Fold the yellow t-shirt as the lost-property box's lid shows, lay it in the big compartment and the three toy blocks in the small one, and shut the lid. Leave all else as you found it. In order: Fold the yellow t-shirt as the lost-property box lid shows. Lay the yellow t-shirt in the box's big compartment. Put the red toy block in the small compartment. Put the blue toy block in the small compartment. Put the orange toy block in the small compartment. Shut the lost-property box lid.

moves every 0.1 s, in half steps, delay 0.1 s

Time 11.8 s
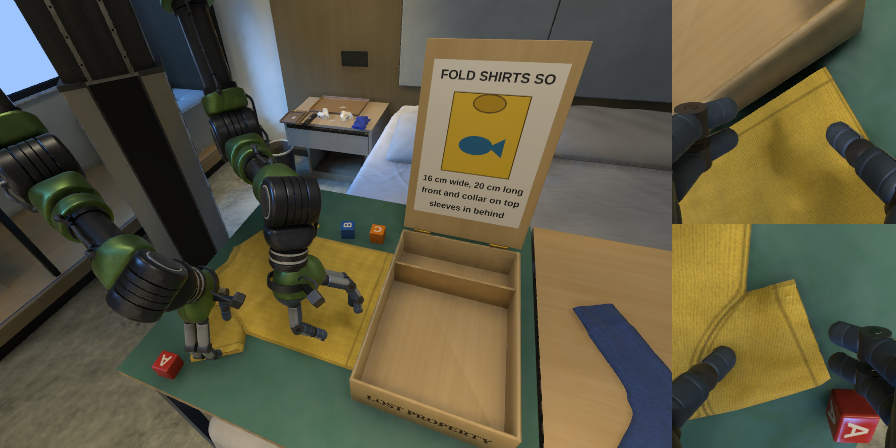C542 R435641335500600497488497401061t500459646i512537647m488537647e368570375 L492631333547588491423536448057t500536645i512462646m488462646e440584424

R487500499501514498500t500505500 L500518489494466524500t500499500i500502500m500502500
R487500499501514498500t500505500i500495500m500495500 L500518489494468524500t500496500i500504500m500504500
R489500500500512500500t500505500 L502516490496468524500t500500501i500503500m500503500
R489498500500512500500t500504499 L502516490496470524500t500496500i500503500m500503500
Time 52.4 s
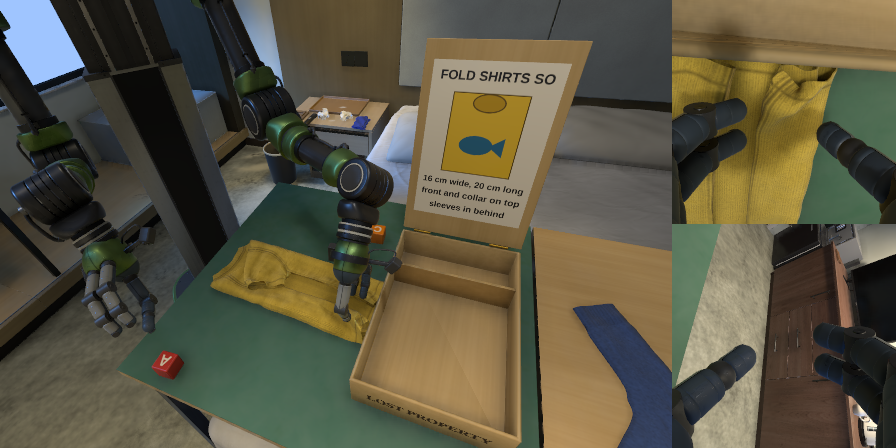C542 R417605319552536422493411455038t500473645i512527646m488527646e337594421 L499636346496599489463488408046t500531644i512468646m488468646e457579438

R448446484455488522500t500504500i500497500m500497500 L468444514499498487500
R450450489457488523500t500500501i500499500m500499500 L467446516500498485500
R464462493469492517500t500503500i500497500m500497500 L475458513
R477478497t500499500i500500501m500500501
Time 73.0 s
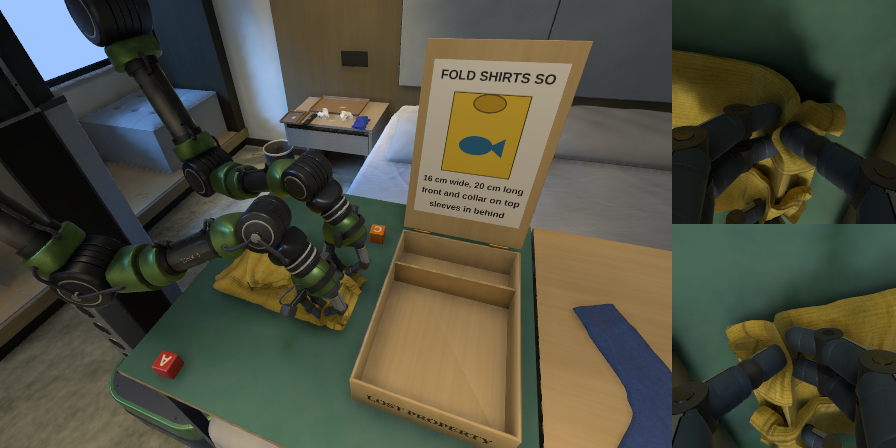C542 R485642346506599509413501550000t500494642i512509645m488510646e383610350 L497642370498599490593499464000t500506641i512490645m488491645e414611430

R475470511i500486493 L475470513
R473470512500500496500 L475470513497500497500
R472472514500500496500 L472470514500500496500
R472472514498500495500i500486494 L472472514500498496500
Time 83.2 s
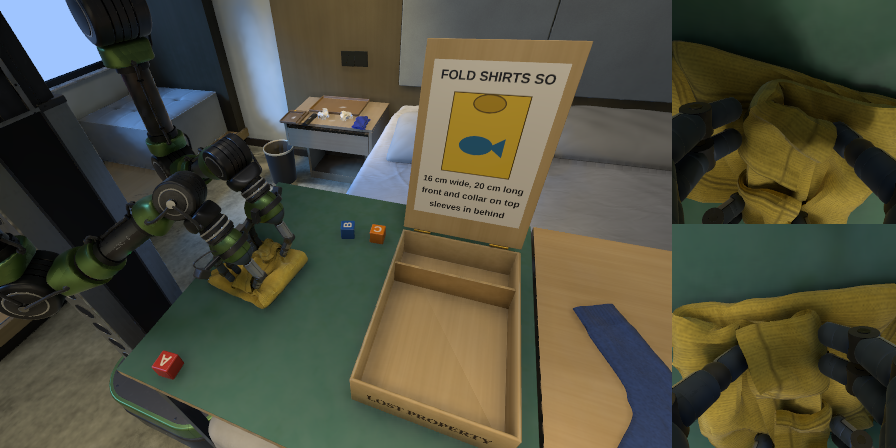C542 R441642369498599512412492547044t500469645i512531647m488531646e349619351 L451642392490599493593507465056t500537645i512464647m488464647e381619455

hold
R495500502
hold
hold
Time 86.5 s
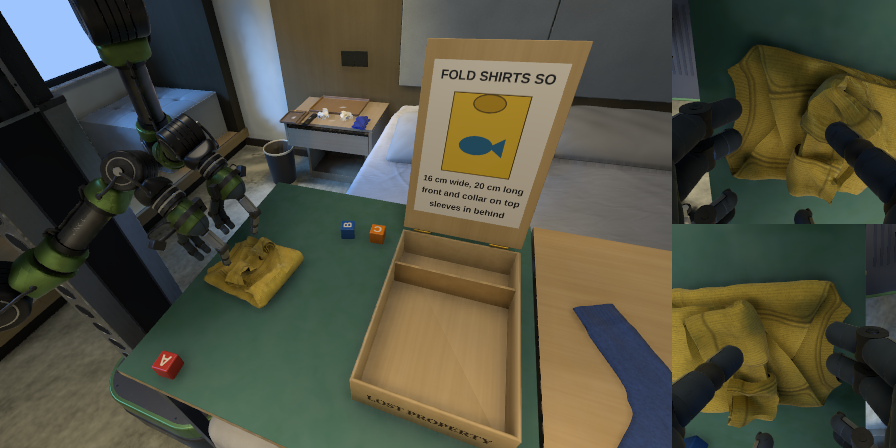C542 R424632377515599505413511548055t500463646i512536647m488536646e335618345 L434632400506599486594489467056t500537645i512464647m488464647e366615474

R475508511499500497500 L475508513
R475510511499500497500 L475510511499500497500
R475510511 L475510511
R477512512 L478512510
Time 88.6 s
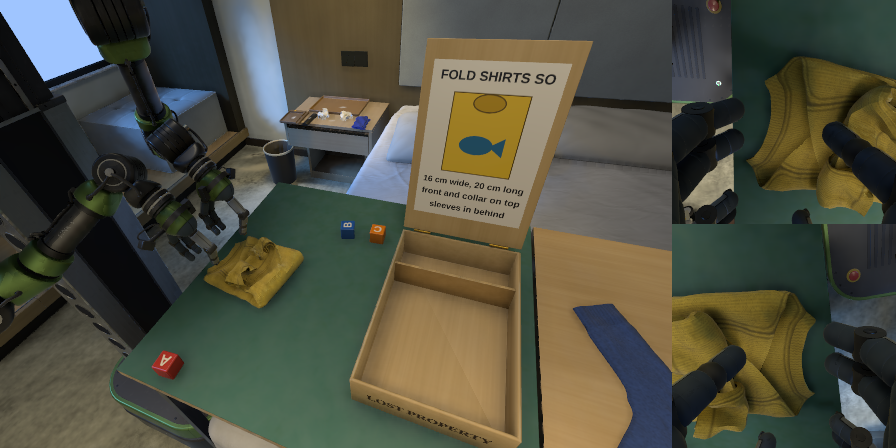C542 R417635381515599504414511549050t500467645i512533647m488534646e330617340 L427635403507599486594488467050t500533645i512467646m488467646e362610486

R543478477505504509500t500502500i500497500m500497500 L547478477506502511500t500498500i500503500m500503500
R544478474507504510500t500504500i500497500m500497500 L550480476506502511500t500496500
R548480471506504511500t500510498i500492499m500492499 L553480475506502511500t500489498i500508499m500508499
R551482470506504511500t500503500i500495500m500496500 L555482474506502511500t500496501i500504501m500504501
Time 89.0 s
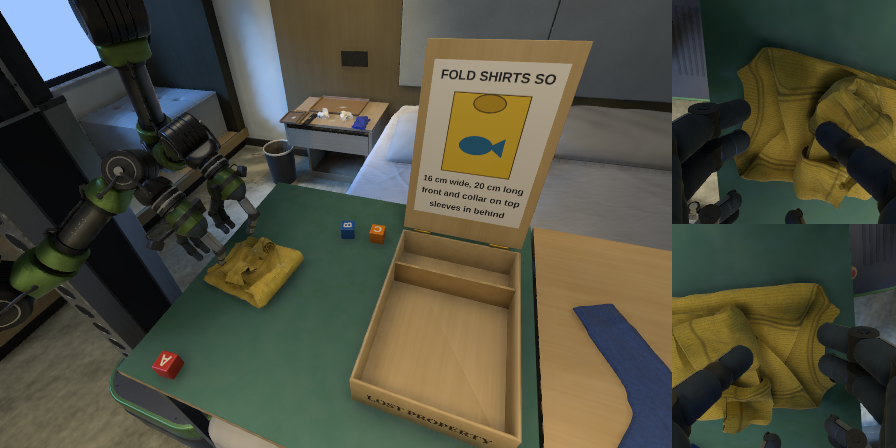C542 R424632377510599507414505551042t500471645i512530646m488530646e335618346 L435632399501599488594495465043t500530645i512470646m488470646e367615473

R555486470506506511500t500501501m500496501 L560486472507502514500t500498501i500504501m500504501
R556490468506506511500t500501501i500498500m500499500 L563490471507502514500t500498500i500502500m500502500
R561494466505504509500t500499501i500500501m500499501 L568494469t500501500i500501500m500501500
R565500463m500499500 L572498466
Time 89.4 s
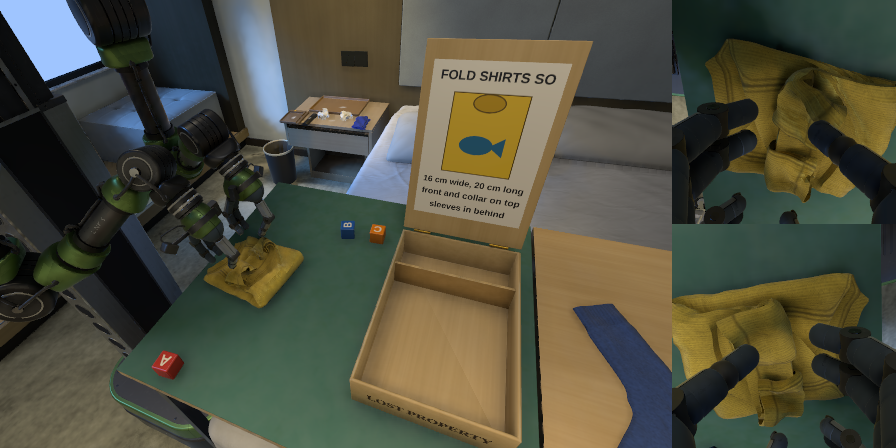C542 R432630372504599510416498554033t500475645i512525646m488526646e345619351 L444630395493599492593504464032t500524645i512475647m488475646e377618459

R570504461 L577504464
R572508460 L580508463
R571512459 L580512463500500500500
R567516462 L574514467
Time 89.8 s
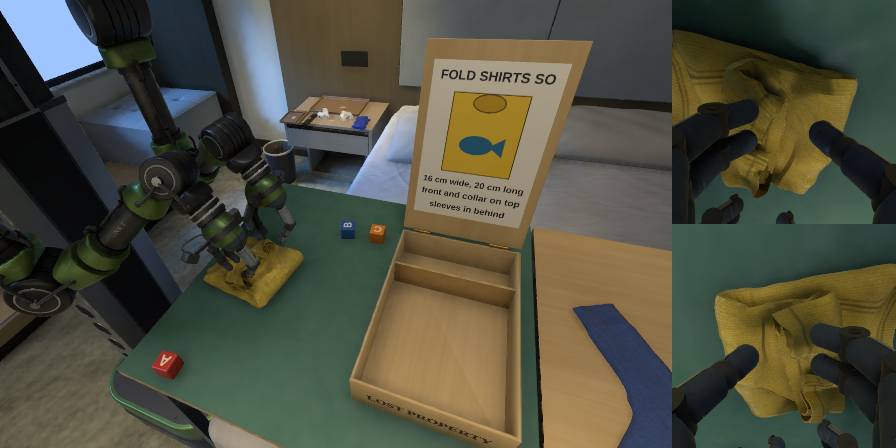C542 R444631366502599511416495554034t500474645i512525647m488525647e354618353 L457631390491599493593505464034t500526645i512475647m488475646e387619449

R553518469 L558516473
R538518478500500500500 L541516481
R521516487501500503500 L523518488502500501500
R509516495 L511516494503500503500
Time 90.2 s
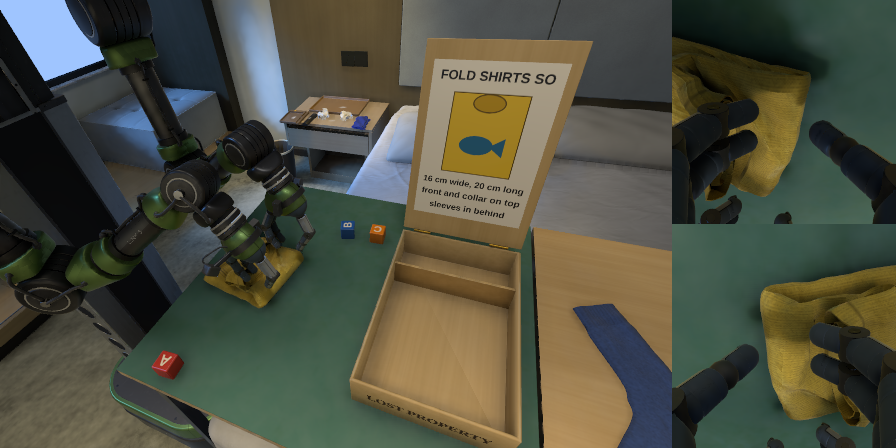C542 R452634361502599511416495554034t500474645i512525647m488525647e360617353 L466634385491599493593506464034t500526645i512475647m488475646e395618444

R503516499502500505500 L503518497
R500518500502500505500 L500518500504500506500
R500518500504500506500 L498518499
R498518499 L498516499504502506500
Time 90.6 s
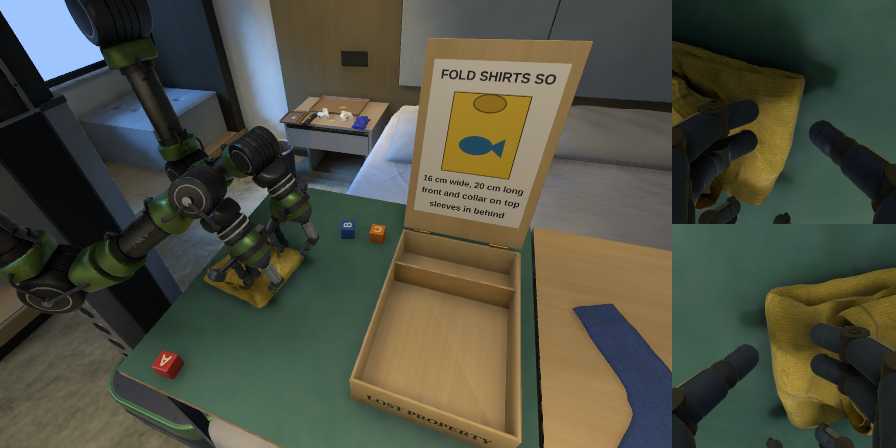C542 R453636361499599512416492554034t500474645i512525647m488525647e362617353 L467637385488599494593509464034t500526645i512475647m488475646e396617442

R498516499505500504500 L498516499
R498516499503500503500 L498516499502502505500
R498516499503500503500 L497516501502500505500
R499514502503500503500 L499516502
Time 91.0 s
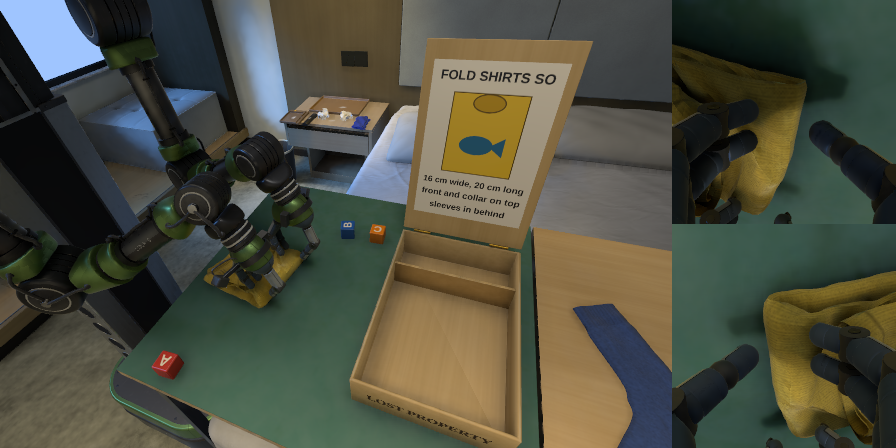C542 R453639361496599514416489554034t500474645i512525647m488525647e362617352 L467639385486599496592512463034t500526645i512475647m488475646e397617442

R499514502 L499514502501500503500
R499516502501498503500 L500516500
R498516499 L498516499502500501500
R498518499 L498516499502500501500
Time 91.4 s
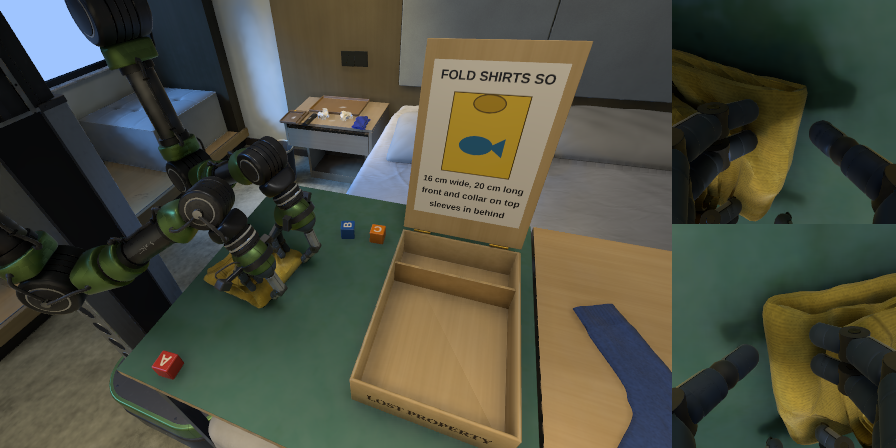C542 R453642361495599515416487553034t500474645i512525647m488525647e362617352 L467642385484599497592514463034t500526645i512475647m488475646e397617442

R498516499501500503500 L498516499
R497518501 L498516499
R497516501 L497518501501500503500
R497516501 L497516501
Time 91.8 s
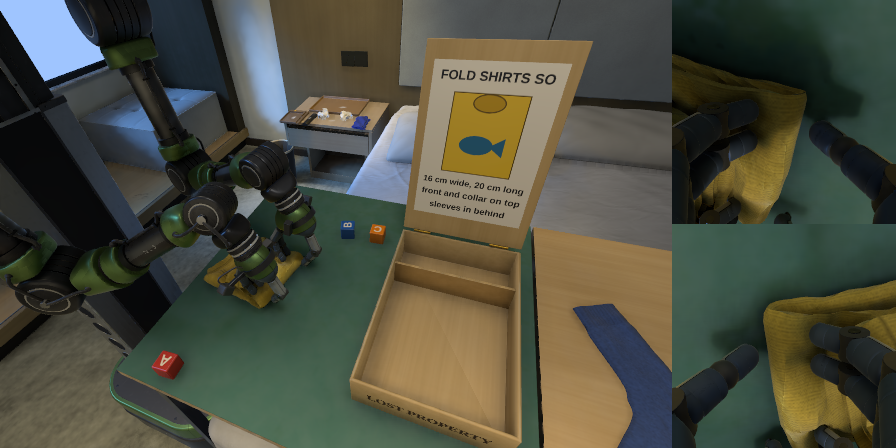C542 R453645361493599516416486553034t500474645i512525647m488525647e362617352 L467645385483599497592515464034t500526645i512475647m488475646e396617442

R497512501 L497512501
hold
Ri500500499
hold
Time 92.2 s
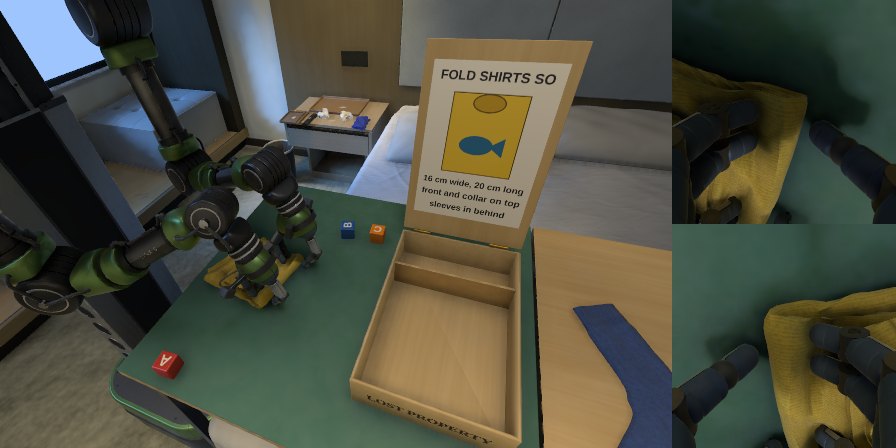C542 R453647361493599516416486553034t500474645i512525646m488525647e361617352 L467647385482598498592516464034t500526645i512475647m488475646e396617442

hold
R500500500
Rt500501500m500499500 Lt500499500i500501500m500501500
R497500501t500506498i500497499m500496499 L497500501t500495499i500505499m500504499
R495500502t500504500i500496501m500496500 L497502503t500499500i500501500m500501500
L495502502t500494498i500505499m500505499
R494500504t500502501i500497501m500496501 L494502504t500499501i500501501m500501501
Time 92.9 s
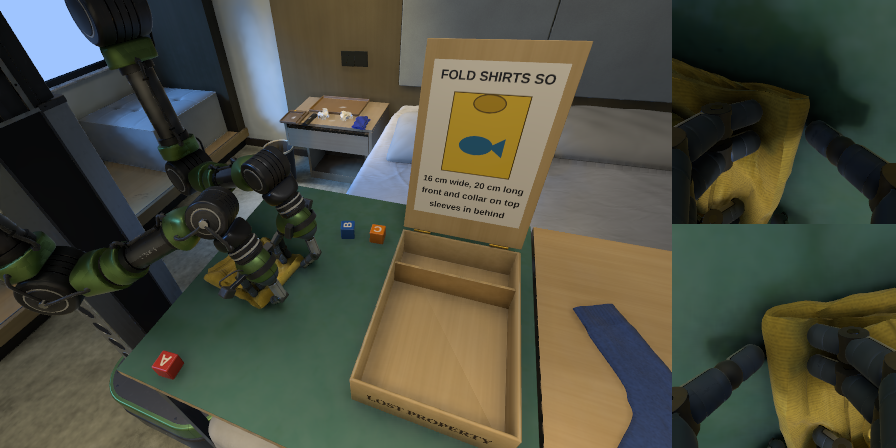C542 R453647361493598516416486553028t500478645i512523646m488522646e361617352 L467647385482598498592516464029t500523645i512477646m488477646e396617442

Rt500501500i500499500m500499500 Lt500497501i500503501m500504501
R494502504t500508497i500494498m500494498 L494500504t500497500i500503500m500503500
Rt500501500i500498500m500499500 L494502504t500486495i500511497m500511497
R494502504t500508497i500493498m500493498 L494502504t500478490i500518493m500518493
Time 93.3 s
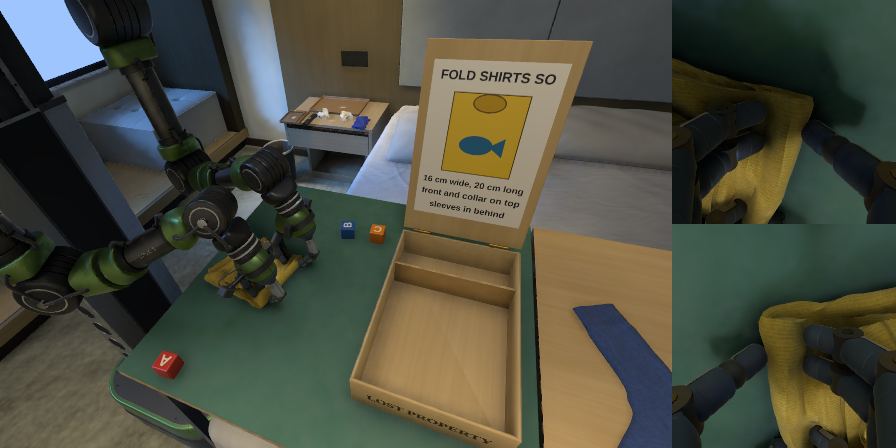C542 R452647362493598516416486553020t500482644i512520646m488519646e360617352 L466647385482598498592516464022t500520645i512480646m488481646e396617443

R495502502t500514494i500488496m500488496 L494502504t500480491i500517494
R494502504t500520491i500483494m500483494 L495502502i500514495m500513495
R495502502t500516493m500486495 L495502502
R495500502i500489497 L495500502
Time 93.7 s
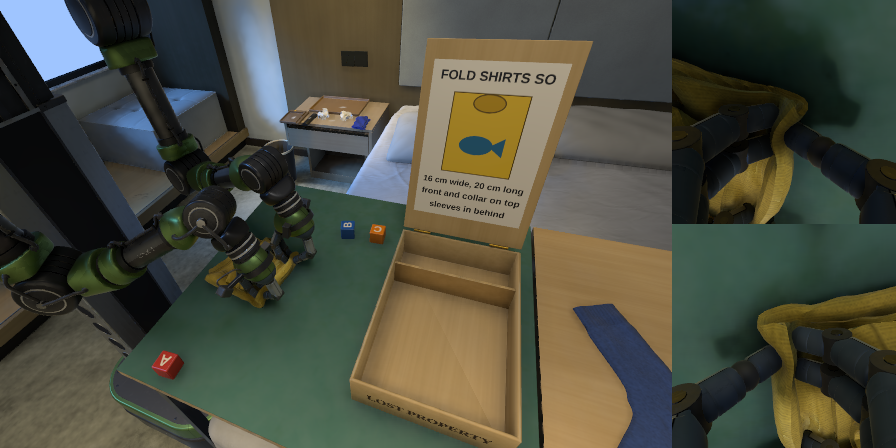C542 R452647362493599516416486553004t500491641i512512643m488511644e360617352 L465647386482598498592516464002t500508640i512489643m488489643e395618443

R495500502t500513495i500489497m500488496 L494500504t500489495i500511496
R494500504i500489496 L494500504
R492502503t500514494i500488496 L494502504t500488495
Rm500487495 L494502504i500511496m500511496
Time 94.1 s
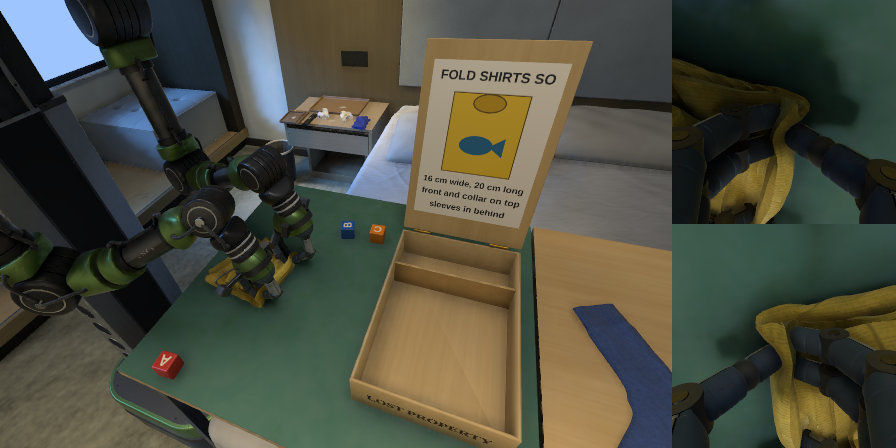C542 R451647362493599516416486553003t500491642i512512644m488511644e359617352 L465647386482598498592516464001t500508640i512490643m488490643e394618444

R495502502
Rt500515493i500488495 Li500512496
hold
Lt500487494
Lm500512495
hold
Li500512495
Lt500486494
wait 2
L497500501
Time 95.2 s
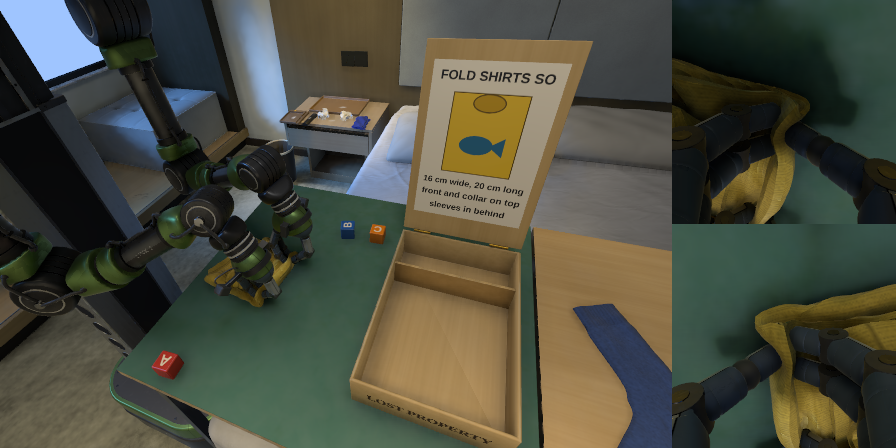C542 R451647363493599516416486553003t500491642i512511644m488511645e359617352 L464647386482598498592516464001t500508642i512490644m488490644e394618444

R498496499 L497496501i500513495
R498490499499500497500 L497490501499500497500m500513495
R498482499 L497482501
R497478501m500486495 L497478501498500495500t500486493
R497474501497500497500i500487495 L497474501t500485493
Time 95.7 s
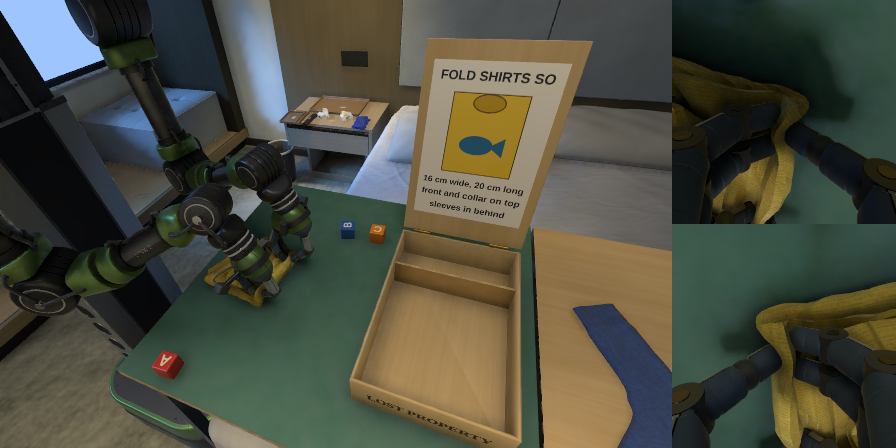C542 R451645363494599515416487553003t500491642i512511644m488511645e359617352 L464645386483599498592515464001t500508642i512490645m488490645e394618444

R497472501 L497472501497500497500
R498470499498500495500t500516492m500486494 L497470501497500497500
R498468499498500495500 L498468499496498494500i500514494m500514494
R497466501498502495500 L498466499
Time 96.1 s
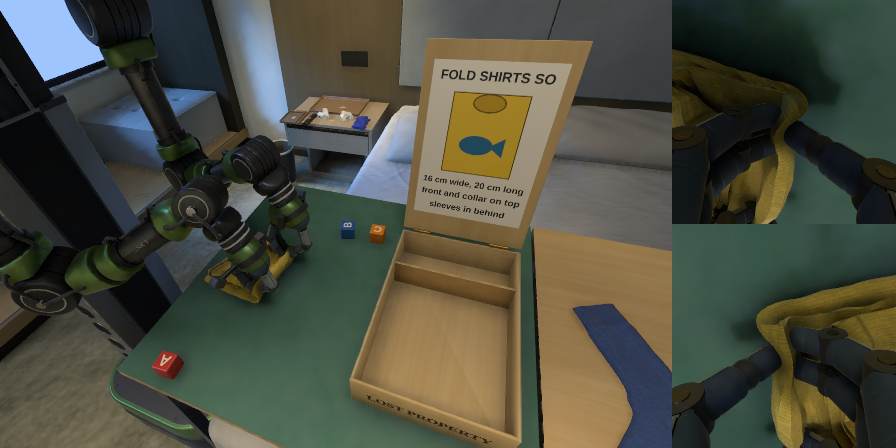C542 R450641363496599514416489553003t500491642i512511645m488510645e359617352 L464641387485599496592512463001t500508642i512490645m488490645e394618444

R497464501498502495500 L497464501498498495500
R497462501496500494500 L497464501498500495500
R498462499 L497462501498500495500
R498460499496500494500 L498460499496498494500
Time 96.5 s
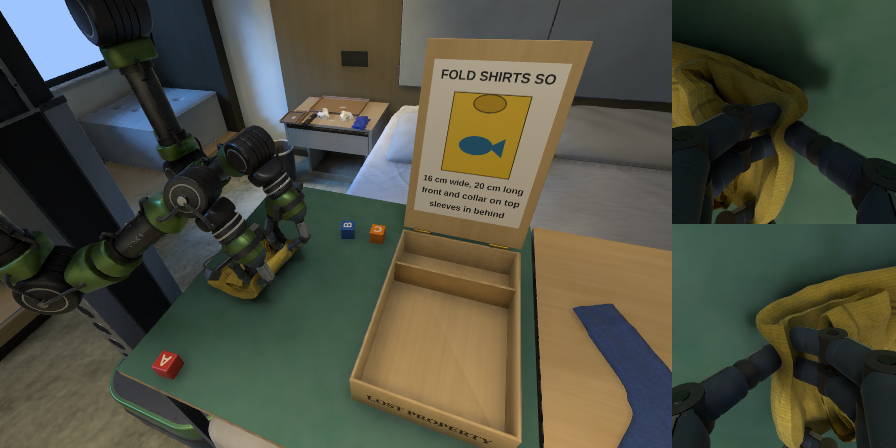C542 R450636363499599513416492554003t500491642i512511645m488510645e360617353 L464636386488599495593509464001t500508642i512490645m488490645e394618444

R500458500496500494500 L500456500496498494500
R501454498496500494500 L501454498496498494500
R504452495494498493500 L504450495494498493500
R508450492495498491500 L507450494495496491500
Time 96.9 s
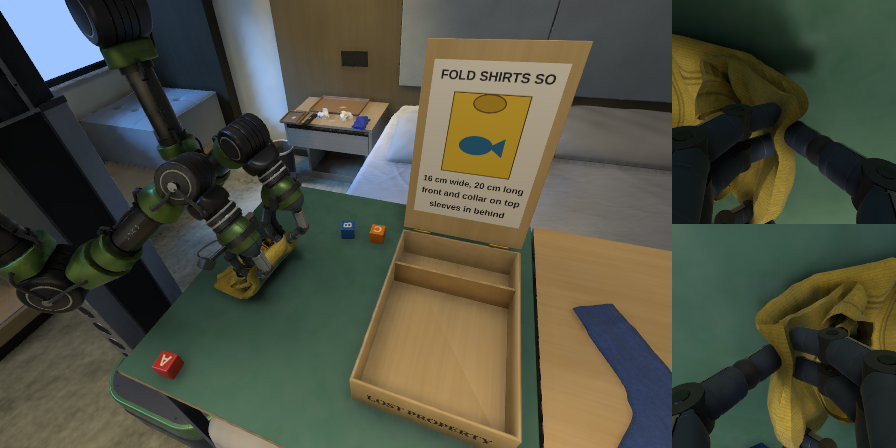C542 R451629362502599511416496554003t500491642i512511645m488510645e361617353 L465629386492599493593505465001t500508642i512490645m488490645e395618443

R511448490495498491500 L510448493495496491500
R514446489495498491500 L511448490495496491500
R516446488495498491500 L514446489495496491500
R519446487495498491500 L514446489497496492500
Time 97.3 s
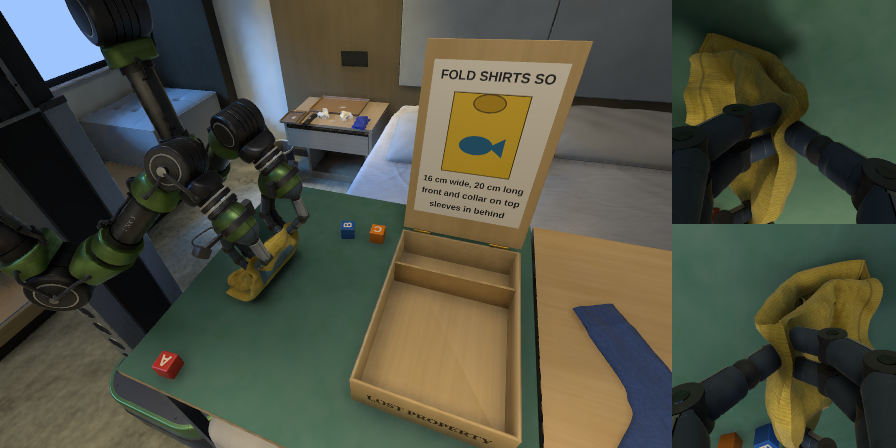C542 R453621361507599508415501553003t500491642i512511645m488510645e364616354 L466621385497599490594500467001t500508642i512490645m488490645e398617441

R520446485495498491500 L516446488497496492500
R520446485495500491500 L516444488495496491500
R521446483497498492500 L517446486495496491500
R521446483497498492500 L520446485495498491500
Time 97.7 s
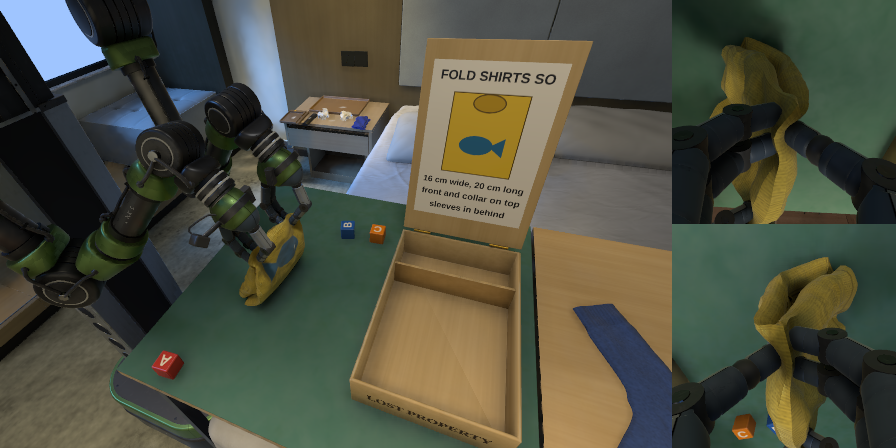C542 R456613358511599506415507552003t500491642i512511645m488510645e370615354 L469613383501599487595495469001t500508642i512490645m488490645e402616437

R524446480497498492500 L521446483497498492500
R527446479494498493500 L523446482497498492500
R528448477494498493500 L524448480497498492500
R529450478496498494500 L525452478497498492500
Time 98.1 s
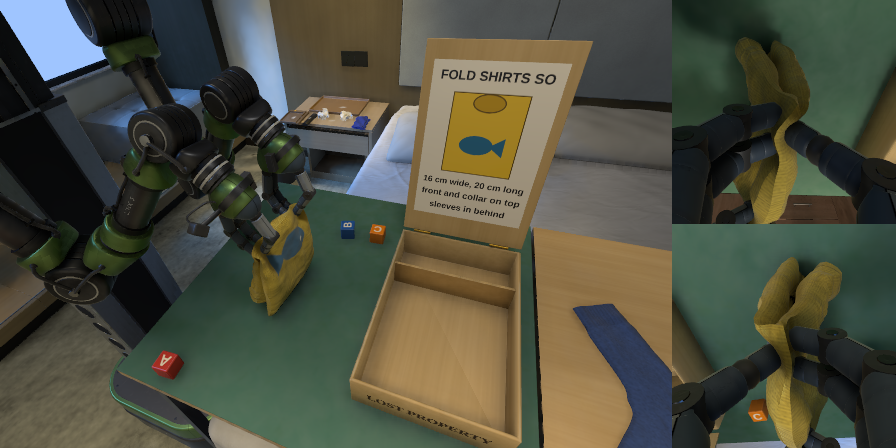C542 R461604355515599504414511551003t500491642i512511645m488510645e376613354 L473604380506599486595490470001t500508642i512490645m488490645e407614432

R529454478497498492500 L525454478497498492500
R530458476497498492500 L527456479497498492500
R528462475497498492500i500487495 L527460479497498492500
R528464475 L527464479496498494500
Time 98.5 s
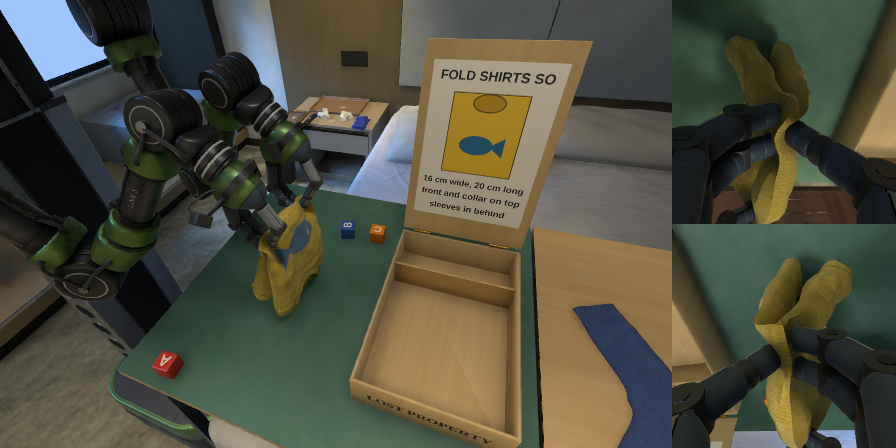C542 R466597352519598502414515549003t500491643i512511644m488510645e383610354 L478597376510598484595486471001t500508642i512490645m488490645e412611428

R529466478498498495500 L527468479496498494500
R530468476498498495500 L527470479498498495500
R530472476498498495500m500486494 L527472479498498495500
R530474476498500495500 L527474479498498495500
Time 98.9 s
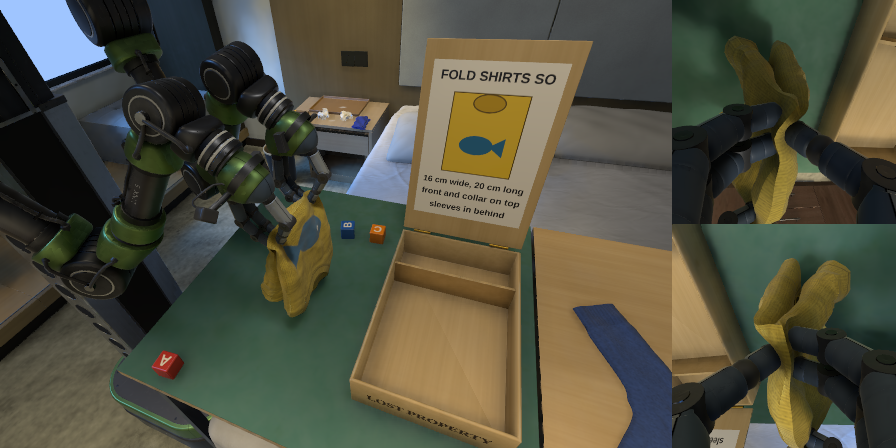C542 R471592348521598502414518548003t500490643i512510645m488510645e388607353 L482592373513598483595483473001t500508642i512490645m488490645e416608424

R529476478498500495500 L527474479498498495500
R528478477498498495500 L527478479498498495500
R528480477 L525478478
R527482479498498495500 L524482480500498496500
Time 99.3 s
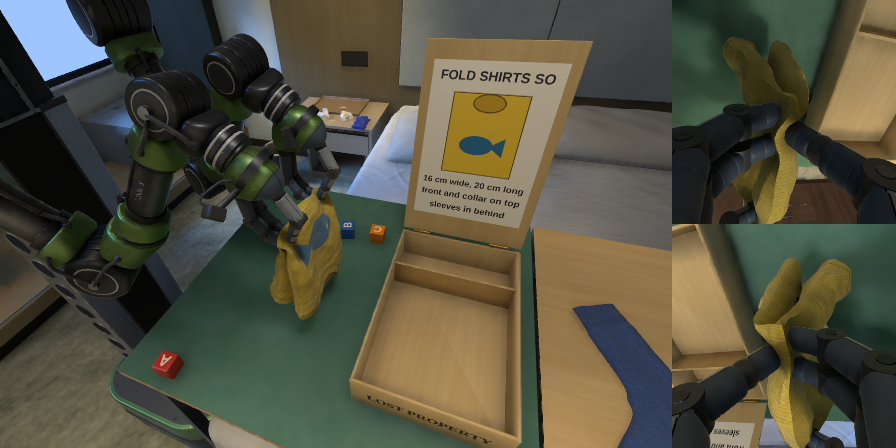C542 R476589344524597501414520548003t500490643i512510645m488510645e392605351 L487589370516597482594480474001t500508642i512490645m488490645e420605420

R527482479 L523482482500498496500
R524486480 L523486484
R521486481499500497500 L520486485497498497500
R514490489 L514490489
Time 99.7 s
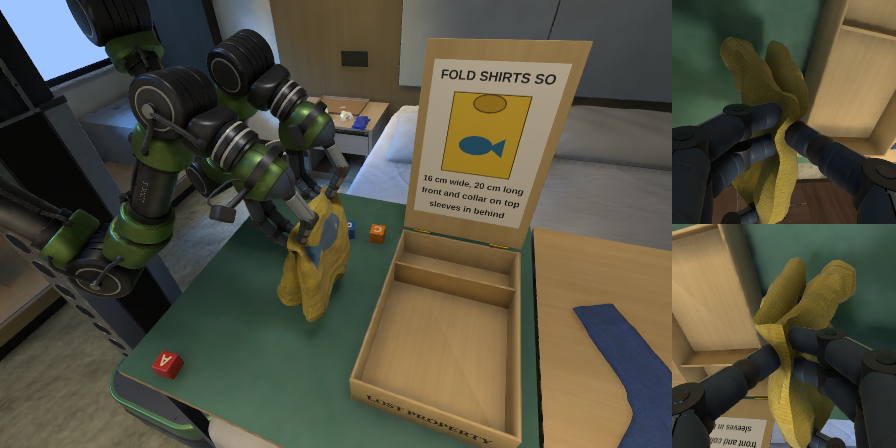C542 R481586341525597501414522547003t500490643i512510645m488510645e396603350 L491586366517597482594478474001t500508642i512490645m488490645e423603418

R507494494 L507494494499500497500
hold
hold
hold
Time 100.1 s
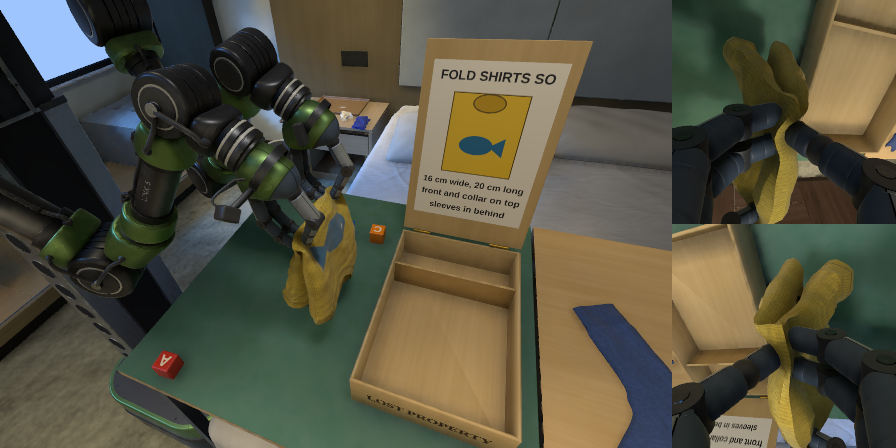C542 R482586340526597500415523547003t500490643i512510645m488510645e397602349 L493586365519597482594477475001t500508642i512490645m488490645e424602417

hold
hold
hold
hold
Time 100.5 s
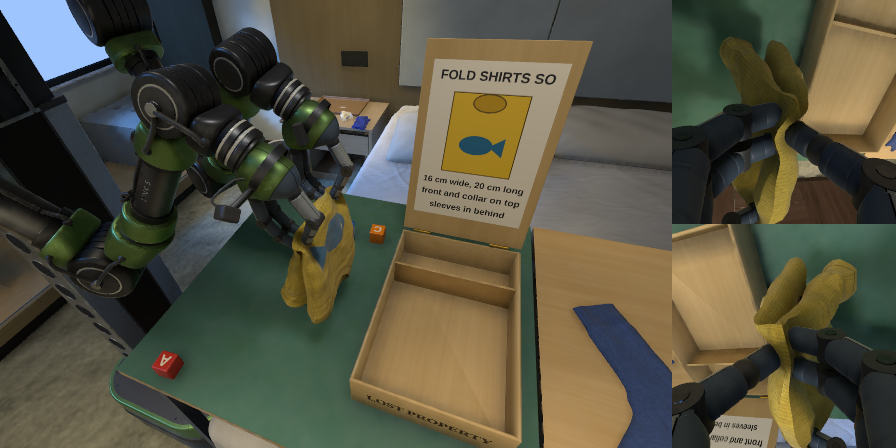C542 R482586340526597500415523547003t500490643i512510645m488510645e397602349 L493585365519597482594477475001t500508642i512490645m488490645e424602417

hold
R501494498499498497500 L500494500498500499500
R503490497 L503490499499500497500
R507486494498498495500 L508486497497500497500
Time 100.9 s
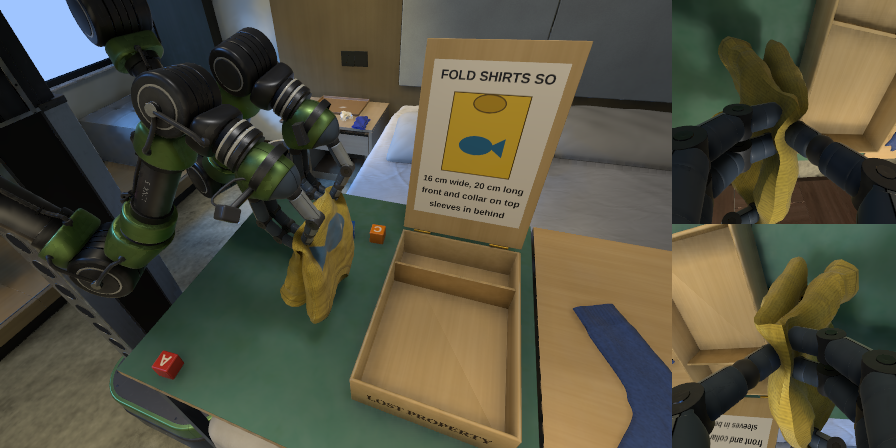C542 R482585340526597500415523546003t500490643i512510645m488510645e397602349 L493585365519596481594477475001t500508642i512490645m488490645e424602417

R510486493498498495500 L511484494498502495500
R513484490499498493500 L512484492496502494500
R515484491499498493500 L515484491496502494500
R516484489499498493500 L517484490496502494500
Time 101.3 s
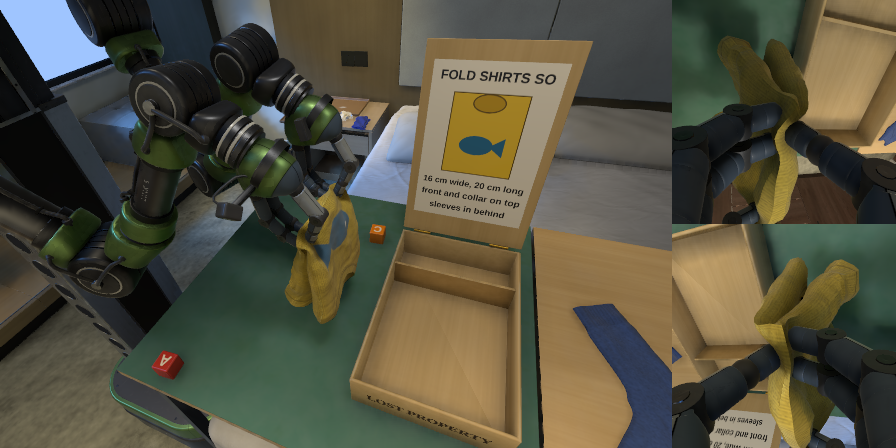C542 R485583338529596500415526545003t500490643i512510645m488510645e398601348 L495583364521596480593474474001t500508642i512491645m488490645e425601416

R518484488499498493500 L520484489496502494500
R522486486499498493500 L523484488496502494500
R526486485497498492500 L526486485497502492500t500484492
R529488484497498492500 L529486484497502492500
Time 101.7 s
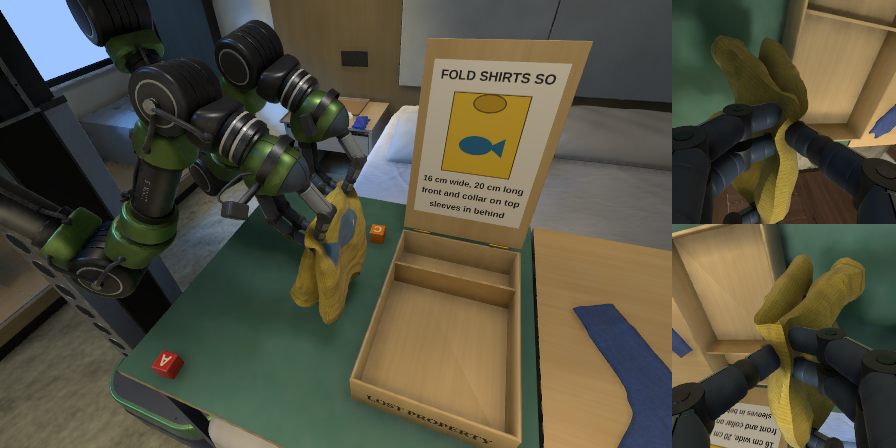C542 R488581336532595500415529544003t500490643i512510645m488510645e400600347 L498581362524595478592471474001t500508642i512491645m488490645e427600415

R530488482496498489500 L530488482495502491500
R533490480496500489500 L534490482496502489500
R538492478495500487500 L538492479494500489500
R544492476495500487500 L545494478495500487500
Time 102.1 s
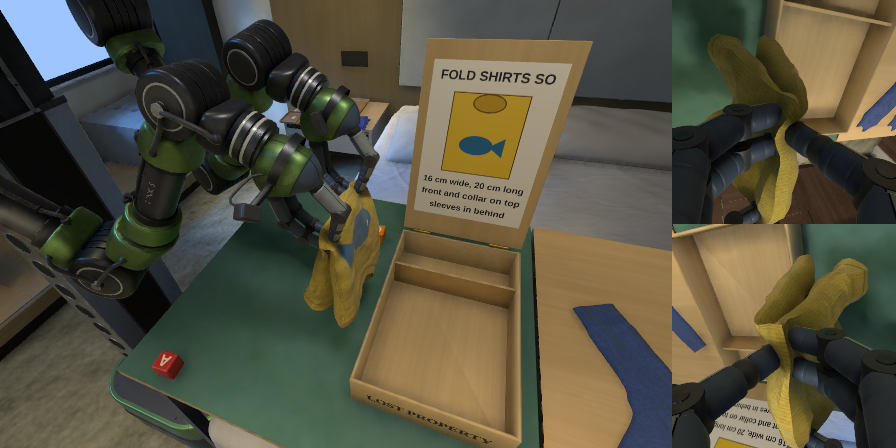C542 R493579333537593498416534543003t500490643i512510645m488510645e401599346 L504579359528593476590466473001t500508642i512491645m488490645e428598414

R548494475495500487500 L548494475493500486500
R552494473495500487500 L553494475493500486500
R554494471494500484500 L555494474493500486500
R556496472494500484500 L555494474493500486500
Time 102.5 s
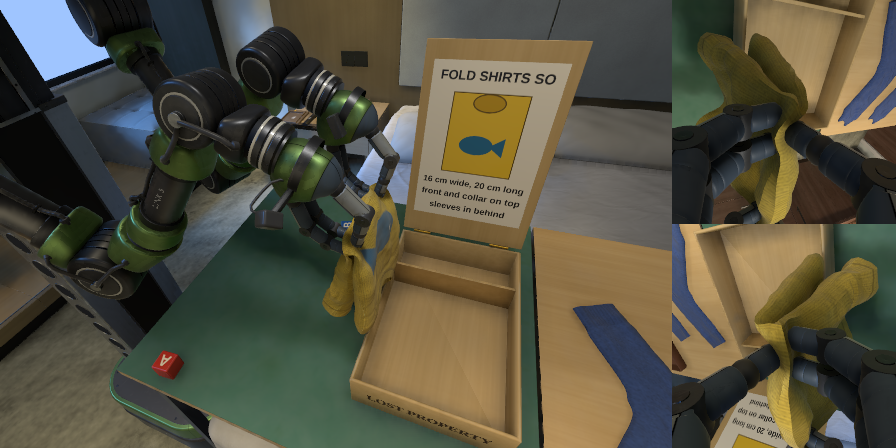C542 R502579329543590496419541542002t500490643i512510645m488510645e403597345 L512578355534590473588459475001t500508642i512491645m488490645e430597414

R555496474494500484500 L555496474494500484500
R555498474493500486500 L553496473494500484500
R553498475494500484500 L553498475494500484500
R551498474494500484500 L552500477494500484500
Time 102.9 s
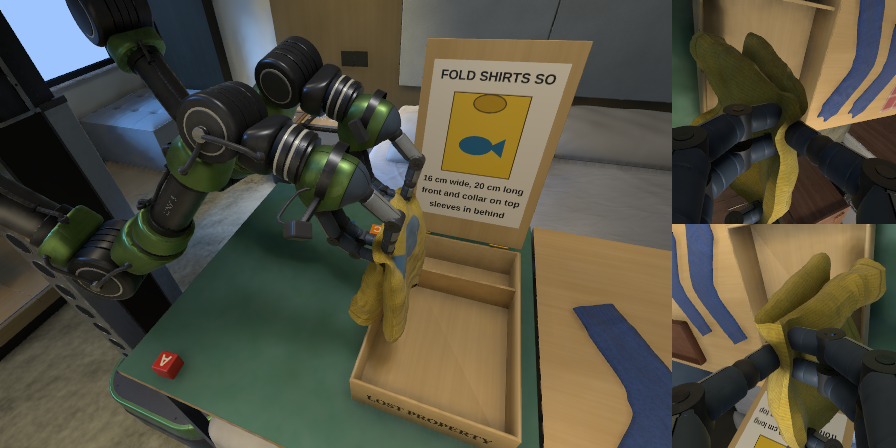C542 R511578325550586493422548540002t500490643i512510645m488510645e404596343 L521578351541586470584452476001t500508642i512491645m488490645e432595413

R548500475494500484500 L549500478494500484500
R547500477494500484500 L546500479494500484500
R545502478495500487500t500517491 L546500479493500486500
R544502480495500487500 L544500480493500486500
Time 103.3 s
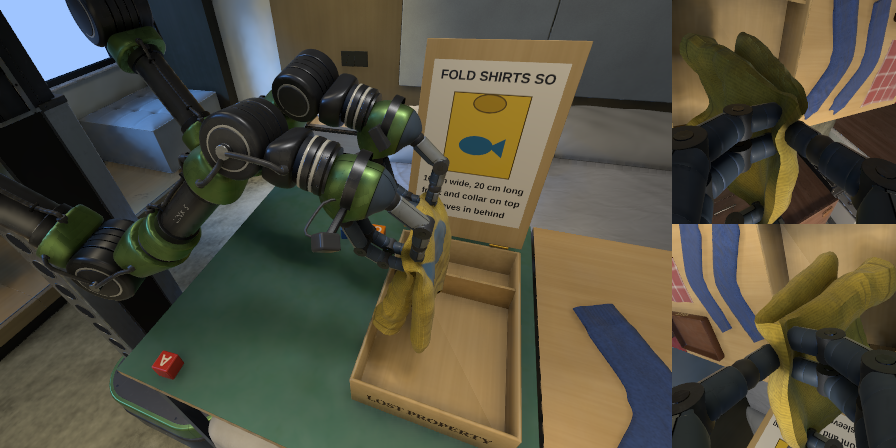C542 R519578321557582490427556539002t500490643i512510644m488510645e406594342 L530578347548582468580444477001t500508642i512491645m488491645e434593412

R541500481495500487500 L543502482495500487500
R540500483495500487500 L540502485495500487500
R536500483495500487500 L537502486496500489500
R533502484496500489500 L534502487496500489500
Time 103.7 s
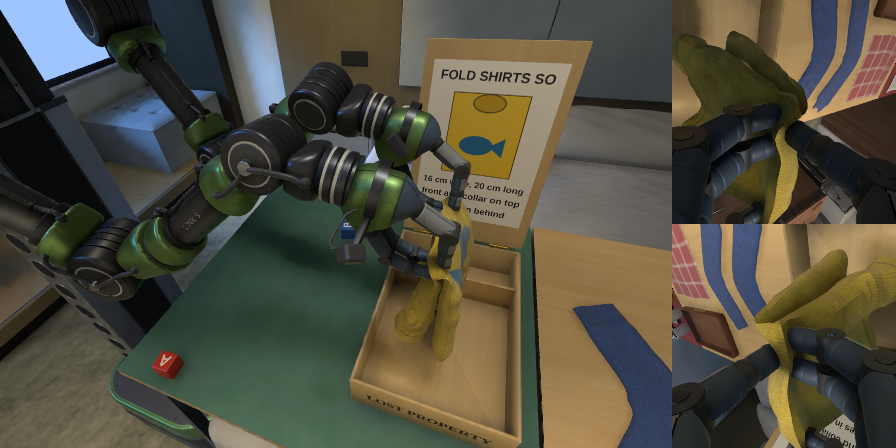C542 R527579318562578488430561537002t500490643i512510644m488510645e407593341 L537579344553577466576439479000t500508642i512491645m488491645e435592412

R530502487496500489500 L530502487495500491500
R519502491 L521500492
R511500496 L511500496498500495500
hold
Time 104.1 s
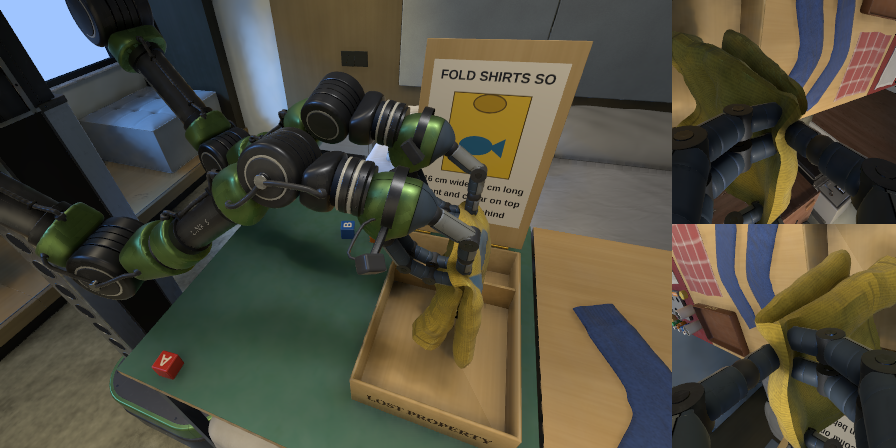C542 R531579316566574487433565536002t500490643i512510644m488510645e408592341 L542579342556574464573435480000t500508642i512491645m488491645e437591412

hold
hold
hold
hold
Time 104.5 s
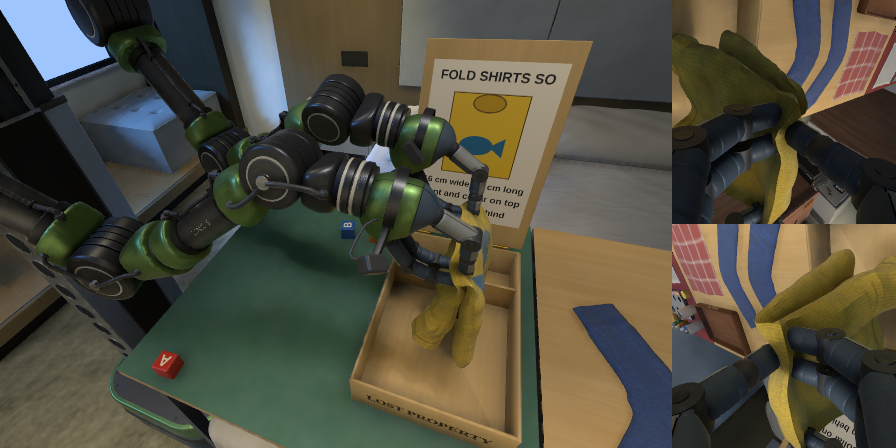C542 R532579316566574487434566536002t500490643i512510644m488510645e408592340 L542579342557574464573434480000t500508642i512491645m488491645e437591412

hold
hold
hold
hold
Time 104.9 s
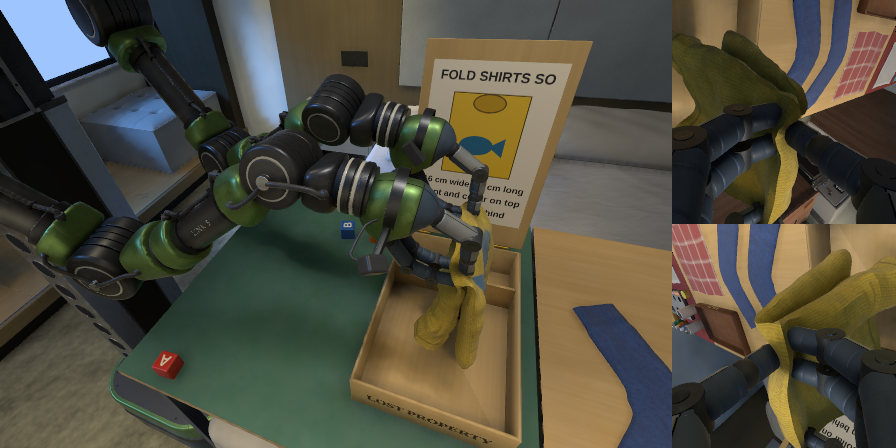C542 R532579316566574487434566536002t500490643i512510644m488510645e408592340 L542579342557574464573434480000t500508642i512491645m488491645e437591412

hold
hold
hold
hold
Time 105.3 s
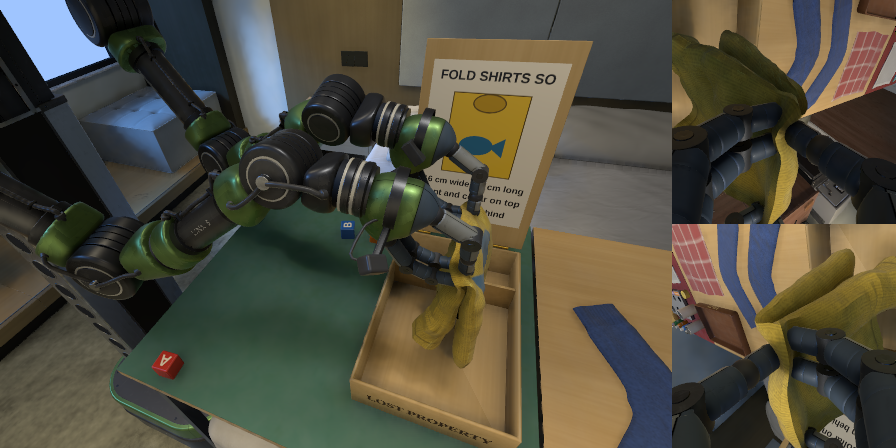C542 R532579316566574487434566536002t500490643i512510644m488510645e408592340 L542579342557574464573434480000t500508642i512491645m488491645e437591412

hold
hold
L497496501
hold
R497496501e507504499 Le506502496
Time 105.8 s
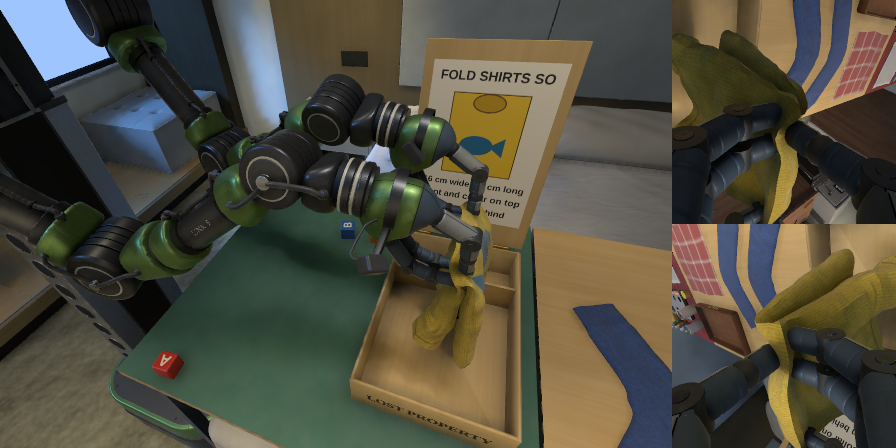C542 R532579316566574487434566536002t500490643i512510644m488510645e408592340 L542579342557574464573434480000t500508642i512491645m488491645e437591412

Re510508498 Le509508495
Re512514497 Le512512492
Re514516498 L499496502e513516490
Re517520497 Le515518491
